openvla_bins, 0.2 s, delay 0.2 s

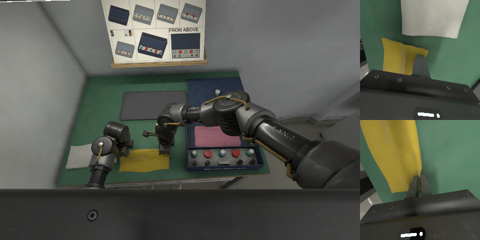R -88 149 844, -17 54 83, -7 -84 53, 8. L -263 158 839, -7 54 84, -2 -84 54, 0. Base. Head 0 60. Camera 819, 0 -50 -87

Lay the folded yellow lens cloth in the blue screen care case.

128 128 128 128 128 128 16 129 124 126 130 127 126 60 128 128 128 128 128
